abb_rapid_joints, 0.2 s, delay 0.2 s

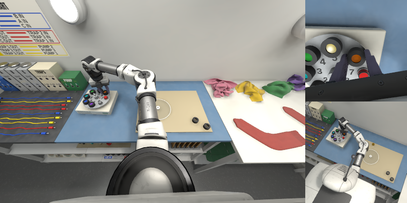R joints 3 93 -93 67 -87 89 -125, 790 324 78, 1 -1 -100, 17 -98 2, 36. Torso joints 633. Base. Head -2 50. Camera 247 -2 600, 64 -2 -76, -3 -100 0
MoveAbsJ [2.8,92.8,-92.8,67.4,-87.1,89.0,-125.5], vmax, fine, tool0;
g_MoveTo 36.3;
Set_torso [632.9];
Set_base [0.0,0.0,0.0];
Set_head [-1.9,49.9];

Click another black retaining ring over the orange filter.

MoveAbsJ [2.9,92.5,-92.6,67.2,-86.8,88.9,-125.9], vmax, fine, tool0;
g_MoveTo 51.3;
Set_head [-1.8,49.8];
